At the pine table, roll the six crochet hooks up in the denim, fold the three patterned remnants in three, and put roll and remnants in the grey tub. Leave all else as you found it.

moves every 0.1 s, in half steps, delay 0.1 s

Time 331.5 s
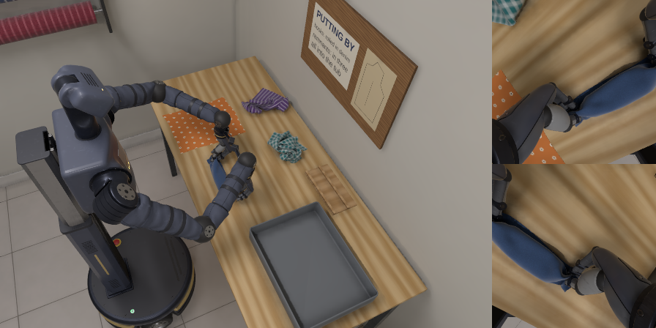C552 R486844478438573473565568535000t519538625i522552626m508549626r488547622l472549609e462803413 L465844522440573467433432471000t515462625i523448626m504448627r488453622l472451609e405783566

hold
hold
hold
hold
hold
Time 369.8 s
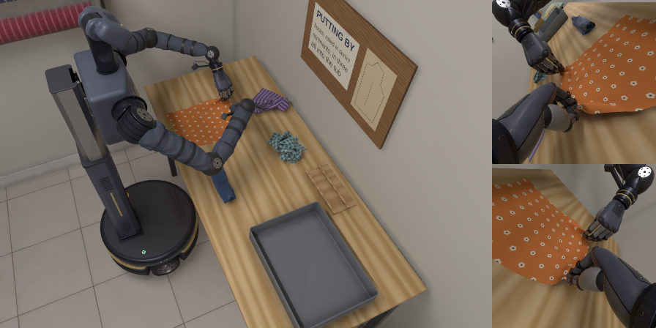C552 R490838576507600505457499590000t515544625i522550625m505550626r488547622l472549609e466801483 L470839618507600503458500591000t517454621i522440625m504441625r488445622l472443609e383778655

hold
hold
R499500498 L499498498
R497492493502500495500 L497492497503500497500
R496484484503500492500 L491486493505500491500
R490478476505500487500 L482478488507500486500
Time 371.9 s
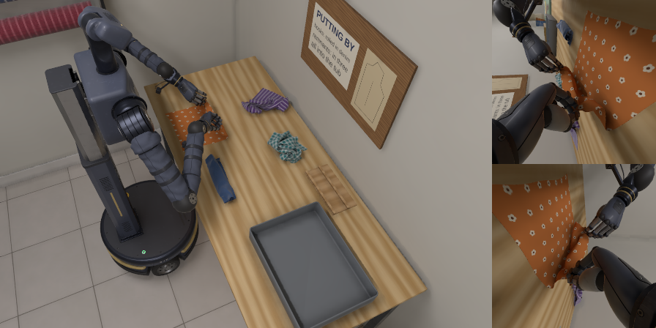C552 R466833560565569531457500590000t515544625i522550626m505551627r488547622l472549609e443810447 L444833605565570530457500590000t516454621i522440625m504440625r488445622l472443609e343778659

R470528486512500476500 L472528486513500473500
R473530487512500476500 L473528487512500476500
R480526489509500479500 L478524490509500481500
R486520493507500486500 L485520495509500485500
R492512497 L493512499
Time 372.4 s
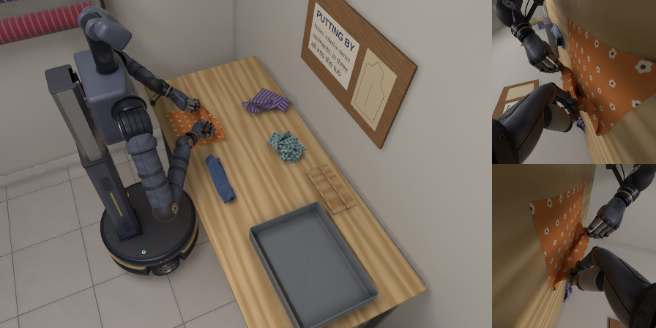C552 R460839557577551537457500590000t515545625i522550626m506551627r488547622l472549609e425813439 L438839602578552536458500591000t516453621i522440625m504440625r488445622l472443609e329788650

R497504499501502497500
hold
hold
L500500500
hold
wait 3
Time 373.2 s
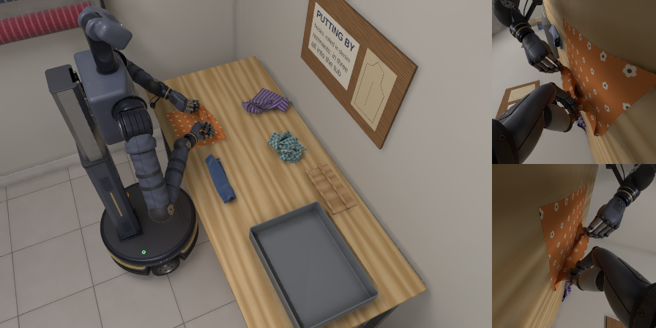C552 R459840556579549537457500591000t515545625i522550626m506551627r488547622l472549609e421814439 L437840602578550537458500591000t516453621i522440625m504440625r488445622l472443609e326790647

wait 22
R497498497501500497500t505533483i497481491m499487493r500501500l500501500 L496500500500500496500t503479489i498517494m500508497r500499500l500499500
R493498494502500495500t502514493i499496498m499500497r499509501l497510502 L491498499503500492500t501495497i499506498m500500499r499492500l499492501
R493498494503500492500t502486500i501518502m501514499r499521502l498523501 L487498501504500494500t499518503i500491500m500489500r499482500l499485501
R494498496t503468502i500526501m500527501r499525501l501523500 L490498502502500495500t499530503i500483500m500485500r500480500l499482500
R498500496501500497500i500520500m500519501r501522499l502515499 L493500505t499530503i500482500m500485500l499486499
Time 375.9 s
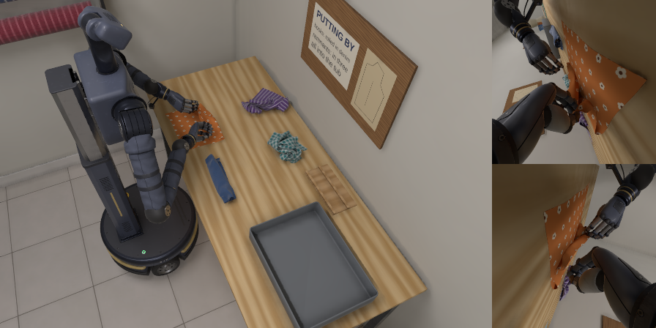C552 R458839555580546538457500590002t514542623i522559627m504559626r487562623l470566611e418814438 L436839602581546538458500591012t516462622i521436625m504434625r487432622l471431611e323791645

R498500496t500481500i499513498m501513499r501511498l501510499 L494500507t499516501i500491500m500492500l502492499
R496498495l501506499 L492498508
R495496493 L490498506e493488503
R492498492499500503500t500499500m500501500 L484498504499500503500
R490498491498500505500 L482496503498500505500t500499500
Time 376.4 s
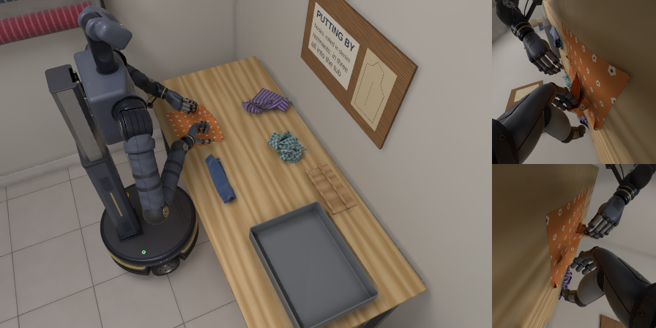C552 R457839554581545538457500590046t515516624i521577625m504577625r487577621l472580609e416813436 L433839604581545538458500591047t515484624i521423625m504423625r488423622l473420609e319789644

R485494491497500508500 L481494501497500508500
R480492489495500513500 L478492498494500511500
R477490486491500519500 L473490498491498519500
R477488486488500522500 L472488495490500524500
R478488488487500525500 L474488494489500526500
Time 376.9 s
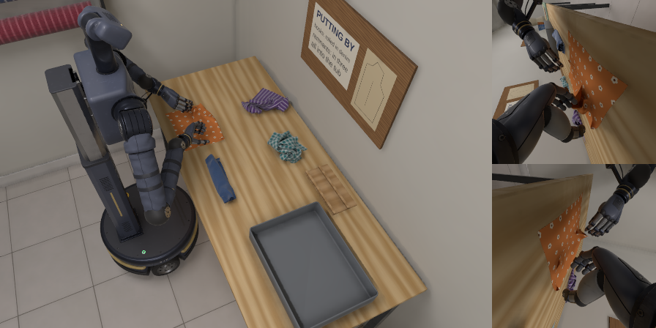C552 R452837551574557535457500590046t515516624i521577625m504577625r487577621l473580609e419811434 L427837604574557535457500590046t515484624i521423625m504423625r488422622l473420609e320780650

R480490489487500527500 L476490495486500528500
R483492490486500530500 L481492495485500530500
R486492493486500530500 L485494495486500530500
R492496497491500519500 L492496497492500518500
hold
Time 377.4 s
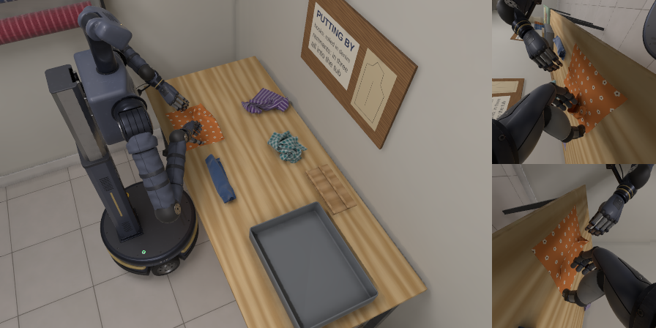C552 R446836548557577527457500590046t515516624i521577625m504577625r487577621l473580609e428810436 L421836602557577527457500590046t515484624i521423625m504423625r488422622l473420609e327768658

L497500499498500501500
hold
hold
L502500499
hold
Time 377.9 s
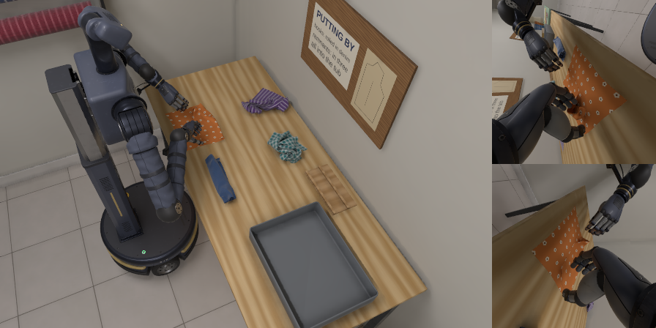C552 R446836548556578526457500590046t515516624i521577625m504577625r487577621l473580609e429810436 L420836602556578526457500590046t515484624i521423625m504423625r488422622l473420609e328767659

L503494503499500503500t500492500i500508500m500508500r500509500l500507500
L508486508496500510500t500496500i500502500m500500501r500505500l500505500
L516478513492500518500t501485498i500507499m500503500r500505500l500505500
L525472518488500524500t500496500i500505500m500505500r500505500l500504500
L528472521486500528500t500497500i500504500m500505500
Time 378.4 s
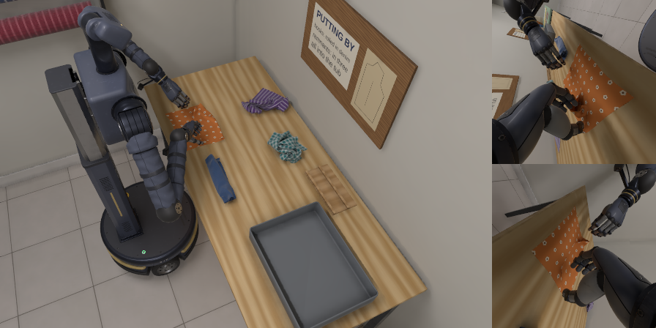C552 R446836548556578526457500590046t515516624i521577625m504577625r487577621l473580609e429810436 L423833604549584523457500590030t515473624i521429625m504426625r488429622l473426609e330765660

L531476517485500530500i500503501m500505500l500504500
L537484515485500532500t500495499i500503500m500501500e554516510
L545494514485500532500t501482495i499509498m500505499e566526507
L553500513485498530500t500498500i500503500m500501500
L557504511485498530500t500506502i500498501
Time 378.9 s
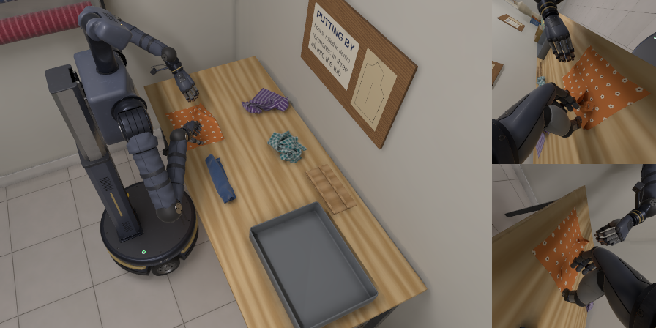C552 R446836548556578526457500590046t515516624i521577625m504577625r487577621l473580609e429810436 L432829608523597511458500591012t516463622i521438624m504434625r488433622l473431610e343767663

L552506511485500530500m500499501
L544508507485500530500i500498500
L534514503487500527500
L520522502490500522500
L509532501492500518500
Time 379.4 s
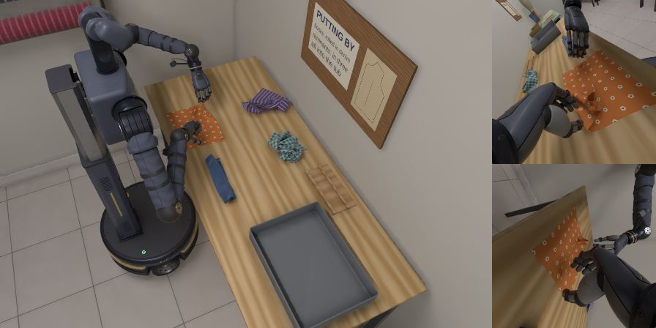C552 R446836548556578526457500590046t515516624i521577625m504577625r487577621l473580609e429810436 L443832609496600497458501591024t515472625i521434625m504433626r488433622l473431610e363776661

L506540500494500516500
L506542498495500513500
L504532498496500510500
L499520498
L493512494499500503500
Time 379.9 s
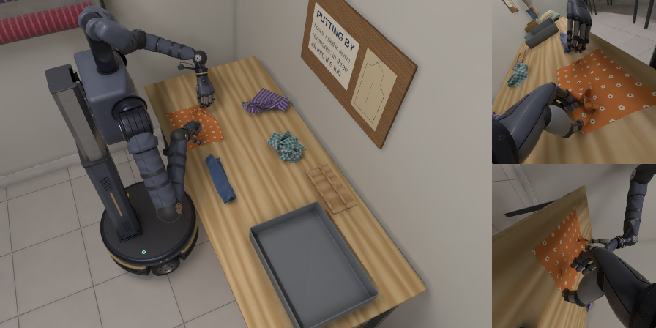C552 R446836548556578526457500590046t515516624i521577625m504577625r487577621l473580609e429810436 L444841609483598492458500591024t515472625i521434625m504433626r488433622l473431610e370782657

L486508493
L483504490
L481504491
L484502492
L490500496
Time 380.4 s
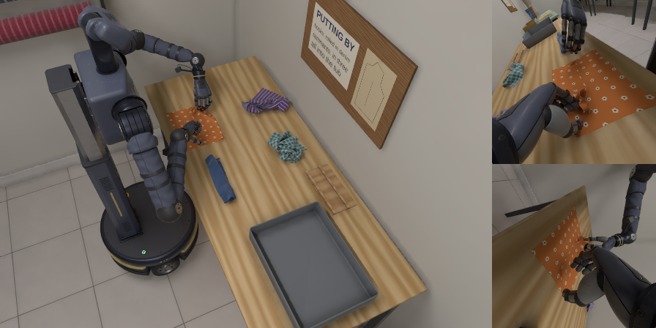C552 R446836548556578526457500590046t515516624i521577625m504577625r487577621l473580609e429810436 L440843607482598492458500591024t515472625i521434625m504433626r488433622l473431610e367782657

L495500498
hold
hold
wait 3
L499498503503492497500t500502500i500498500m500499500r500498500l500498500
L496498506506484493500
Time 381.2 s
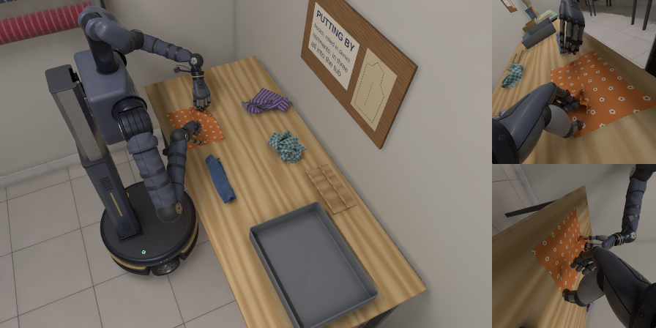C552 R446836548556578526457500590046t515516624i521577625m504577625r487577621l473580609e429810436 L439843606482598491458500591024t515472625i521434625m504433626r488433622l473431610e367782658

L492496508508478492500t500502500
L490496508509472490500
L491496510510468487500
L490496508510468487500e459476511
L490498506510470487500
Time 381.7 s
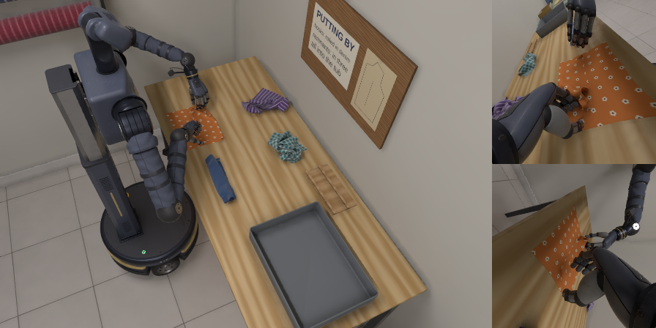C552 R446836548556578526457500590046t515516624i521577625m504577625r487577621l473580609e429810436 L437842609493600497436498577027t515474625i521432625m504432626r488431622l473429610e355777661

L492498506510470487500
L493498503509468490500
L492498501507468491500
L491500499504466494500
L493500499499464498500
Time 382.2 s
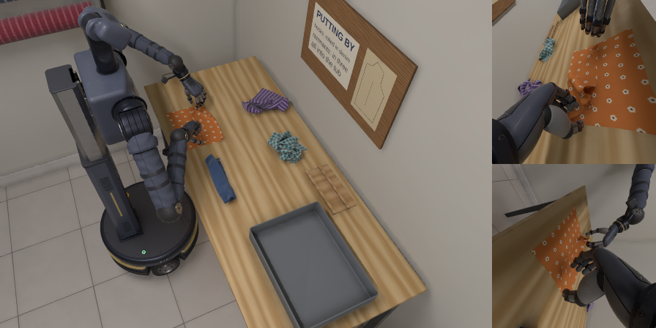C552 R446836548556578526457500590046t515516624i521577625m504577625r487577621l473580609e429810436 L436842610502600503418500557027t515475625i521432625m504432626r488431622l473429610e348775661

L494500500498464501500
L489502500498466501500
L488502498498466501500
L488500498498464501500
L490500498498464501500
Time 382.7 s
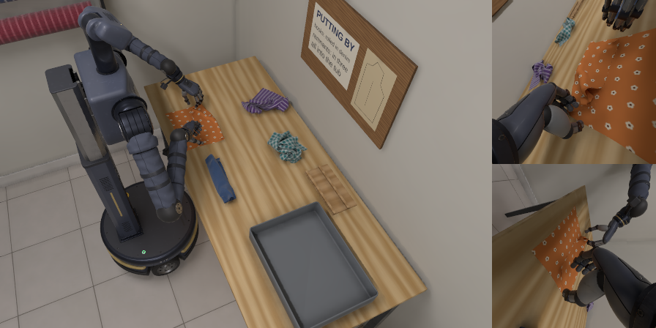C552 R446836548556578526457500590046t515516624i521577625m504577625r487577621l473580609e429810436 L433842610502600503404501528027t515475625i521432625m504432626r488431622l473429610e343778659

L490500498498464501500
L492500497498466501500
L493500499498466501500
L496500500498466501500
L499502498498468501500
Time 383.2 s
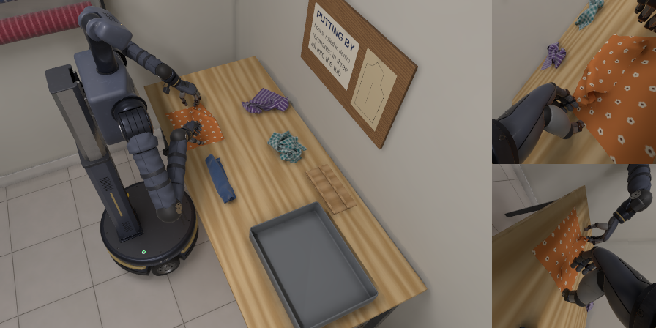C552 R446836548556578526457500590046t515516624i521577625m504577625r487577621l473580609e429810436 L431842610500600501400501494027t515475625i521432625m504432626r488431622l473429610e341784656

L501502493500476500500
L504500488500484500500
L506502482500486500500
L507502480500486500500e524528484
L507502480500488500500
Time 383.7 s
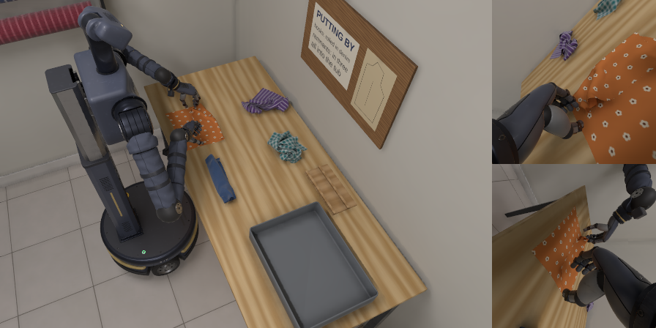C552 R446836548556578526457500590046t515516624i521577625m504577625r487577621l473580609e429810436 L431842607501600500404501473027t515475625i521432625m504432626r488431622l473429610e344792652

L506500484500492500500
hold
hold
hold
L505500502t500506500i500494500m500493500r500494500l500494500
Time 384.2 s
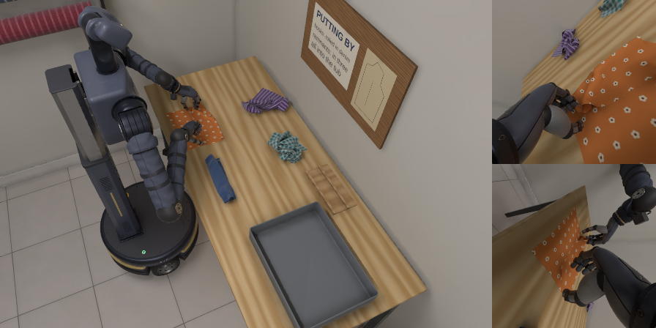C552 R446836548556578526457500590046t515516624i521577625m504577625r487577621l473580609e429810436 L432842604500600500406500467027t515475625i521432625m504432626r488431622l473429610e347796649

L510500502
L510500502i500495500
L509500501
L509500496
L507500491
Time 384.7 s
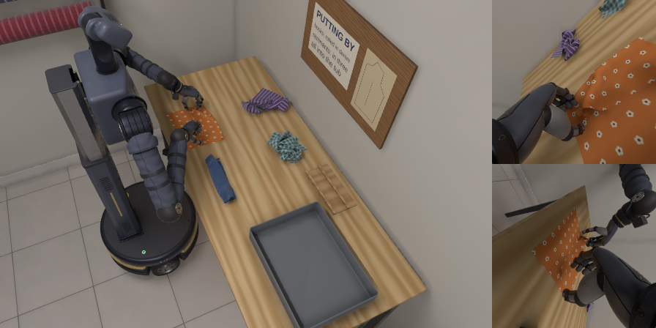C552 R446836548556578526457500590046t515516624i521577625m504577625r487577621l473580609e429810436 L435843605500600500406500467040t515480625i521426625m504425626r488425622l473423610e349796649

L504500490
L504500488t500497500i500503500m500503500r500503500l500503500
L502500490t500494499m500502499
L500500494t500495500i500503500m500504500r500504500l500501500
L494500496t500495499i500502499m500502499r500503500l500503500
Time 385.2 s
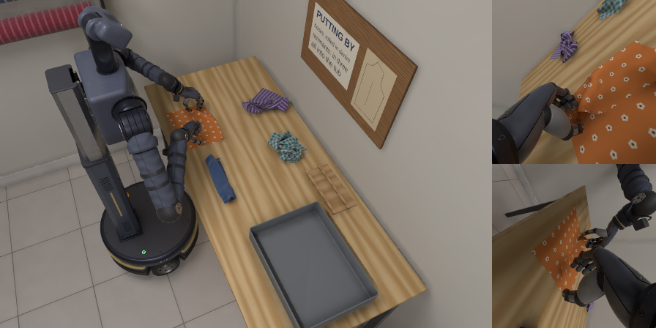C552 R446836548556578526457500590046t515516624i521577625m504577625r487577621l473580609e429810436 L436843602500600500406500467033t515476624i521428625m504427625r488428622l473426610e351799647

L493500499t501487497i500507499m500505499r500505500l500506500
L492500501t500497500i500504500m500505500l500504500
L491498504t500500501r500505500l500505500
L492498506t499502502i500503501m500504501
L492500506t500494498i500504499m500502499r500504500l500505500
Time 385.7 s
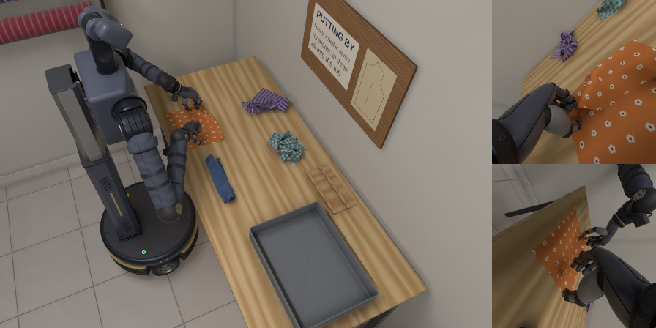C552 R446836548556578526457500590046t515516624i521577625m504577625r487577621l473580609e429810436 L434842602500600500406500467022t515470624i521433625m504434625r488435622l472432610e349798648

L492502506t502479493i500512497m500506498r500504500l500505500
L493500505t500497499i500502499m500502499r500504500
L495500504t501495499i500504500m500503500r500503500l500503500
L498500501t499508503i500497501m500499501
Lt499509503i500496501m500498501r500496500l500496500
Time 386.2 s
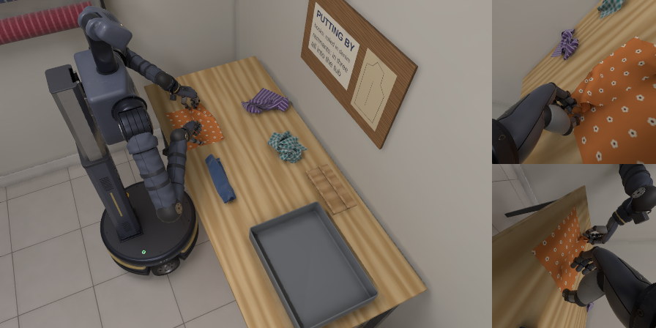C552 R446836548556578526457500590046t515516624i521577625m504577625r487577621l473580609e429810436 L432843603500600500406500467005t516460621i521441624m504439624r488440622l472438610e347797649

hold
hold
hold
L503502501t500497500i500503500m500504500r500504500l500504500
L503504501t500494500m500505500r500506500l500506500
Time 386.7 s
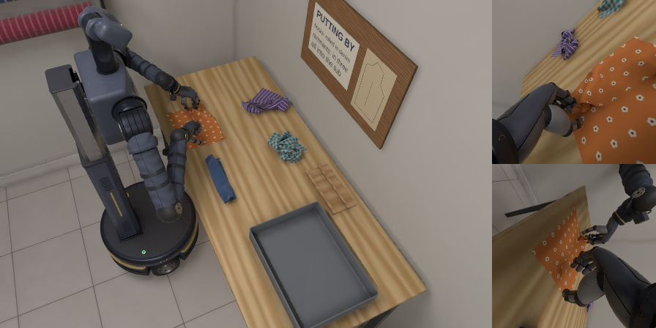C552 R446836548556578526457500590046t515516624i521577625m504577625r487577621l473580609e429810436 L432843603500600500406500467017t515469624i521437625m504437625r488436622l472434610e347797649

Li500504500m500505500r500506499l500506500
Li500504500m500504500
L500500500i500504500
Lt501495498i500501499
Lt501489497i500503499m500502499r500504500l500504500
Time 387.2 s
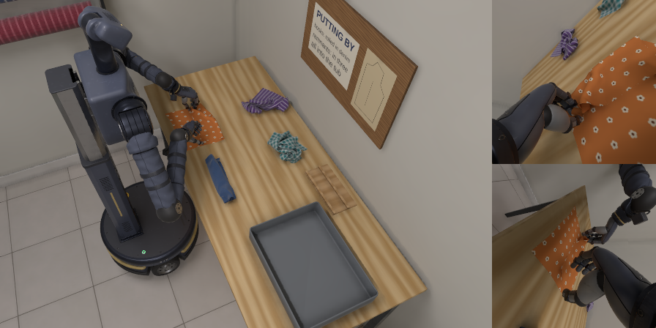C552 R446836548556578526457500590046t515516624i521577625m504577625r487577621l473580609e429810436 L432843603500600500406500467005t515463624i521443625m504443625r488443621l472441610e347797649

Lt502484494i500506498m500504498
Lt503477490i499511496m500506497
Lt504473485i499516493m500507496r500502500
Ll500501500
Lt504475486
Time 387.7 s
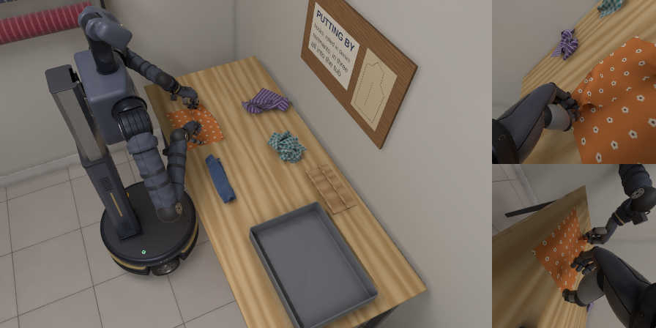C552 R446836548556578526457500590046t515516624i521577625m504577625r487577621l473580609e429810436 L432843603500600500406500467000t515453621i522442625m504448623r488447621l472445610e347797649

Lm501505498
hold
Li497518492r500501500l501501500
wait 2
L501494502m500505498
L500488506
L499482509
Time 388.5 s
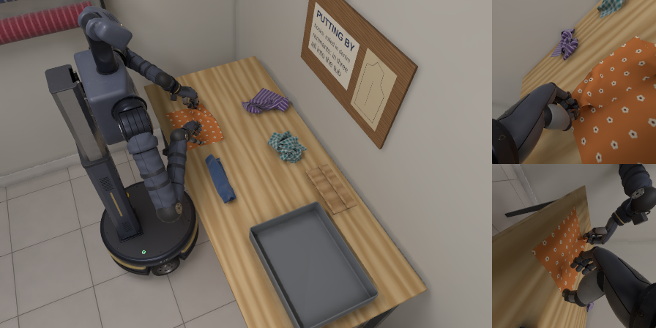C552 R446836548556578526457500590046t515516624i521577625m504577625r487577621l473580609e429810436 L432843603500600500406500467000t514451621i522442625m504448623r488449621l473447610e347797649

L500480511
L501478513
L502478514
L504478514
L505478513
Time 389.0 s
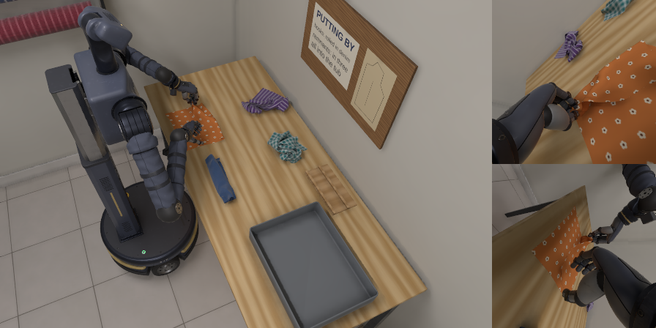C552 R446836548556578526457500590046t515516624i521577625m504577625r487577621l473580609e429810436 L433837607500600500406500467000t514451621i522442625m504448623r488449621l473447610e347793652

L506478515
L506478515
L506480515
L509480516
L509480516
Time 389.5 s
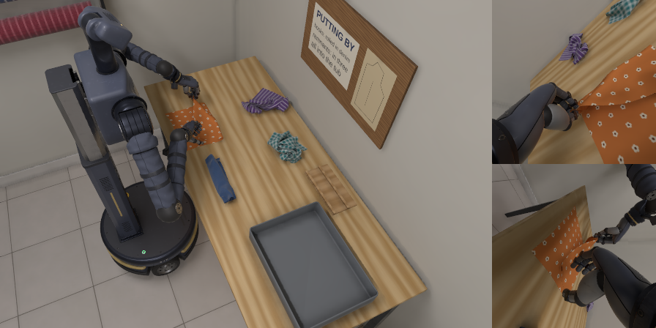C552 R446836548556578526457500590046t515516624i521577625m504577625r487577621l473580609e429810436 L434832611500600500406500467000t514451621i522442625m504448623r488449621l473447610e348790654

L509482516
L508486514
L508490510
hold
L500498500
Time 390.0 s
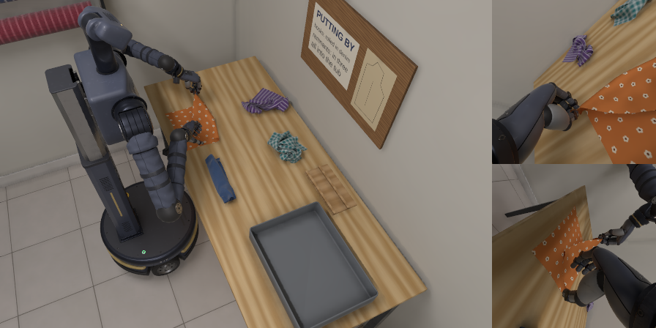C552 R446836548556578526457500590046t515516624i521577625m504577625r487577621l473580609e429810436 L437827614500600500406500467000t514451621i522442625m504448623r488449621l473447610e349787655

hold
hold
hold
L501504497503500497500
L502510495503500492500
L501516491504500488500
